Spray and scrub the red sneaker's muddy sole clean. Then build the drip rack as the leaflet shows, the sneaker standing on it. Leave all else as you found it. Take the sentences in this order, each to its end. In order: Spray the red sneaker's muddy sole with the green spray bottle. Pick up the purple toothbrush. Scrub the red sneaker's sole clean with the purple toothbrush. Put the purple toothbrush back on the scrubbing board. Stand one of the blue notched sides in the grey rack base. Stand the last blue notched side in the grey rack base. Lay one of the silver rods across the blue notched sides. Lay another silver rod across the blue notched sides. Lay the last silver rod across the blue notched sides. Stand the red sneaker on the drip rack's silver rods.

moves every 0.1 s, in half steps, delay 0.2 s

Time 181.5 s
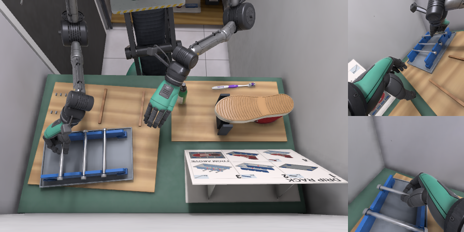C570 R406713293503585448400501496000t516539624i516560625m507545563r490543556l478542551e408688401 L485695325479596483543525587075t515498625i521408626m504408626r488408622l473410609e562677413

R500512500
hold
hold
hold
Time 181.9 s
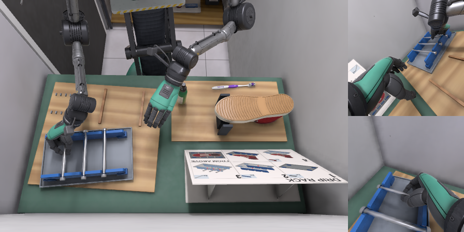C570 R406716293503585448400501496000t516539624i516560625m507545563r490543556l478542551e409688401 L485695325479596483543525587075t515498625i521408626m504408626r488408622l473410609e562677413

Rt501508498i501491498 Lt500504500i500496500m500496500r500496500l499494498
Rt500503499i500497499 Lt500509500i500491500m500491500r500491500l499491496
Rt500499500i500501500 Lt500512499m500488500r500488500l499487494
Rt500499500i500501500 Li500494500r500491500
Rt500498500i500502500 Li500496499
